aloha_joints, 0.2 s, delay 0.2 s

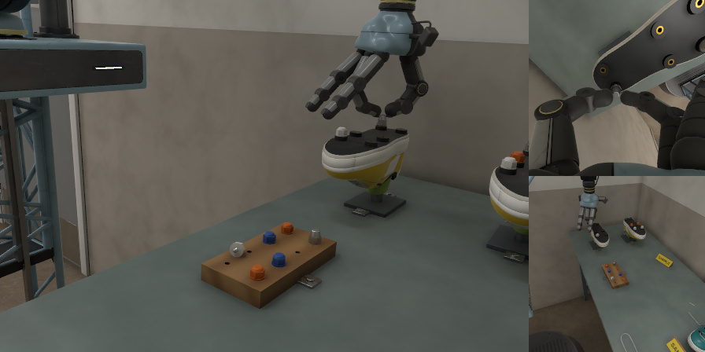R joints -11 42 42 103 -36 49 -161, 557 438 963, 0 0 -100, -62 -78 0, 10, tips 0 -18 158, 30 122 159, 0 15 160, -30 125 157. Torso joints 525. Camera 819 -349 1083, -52 80 -30, 83 55 6
[-0.189, 0.736, 0.733, 1.796, -0.633, 0.859, -2.816, 0.06, 0.000, -0.018, 0.158, 0.030, 0.122, 0.159, 0.000, 0.015, 0.160, -0.030, 0.125, 0.157, 0.525]

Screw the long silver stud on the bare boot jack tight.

[-0.158, 0.754, 0.777, 1.799, -0.671, 0.867, -2.973, 0.06, 0.000, -0.018, 0.157, 0.030, 0.125, 0.156, 0.000, 0.015, 0.160, -0.030, 0.125, 0.157, 0.525]
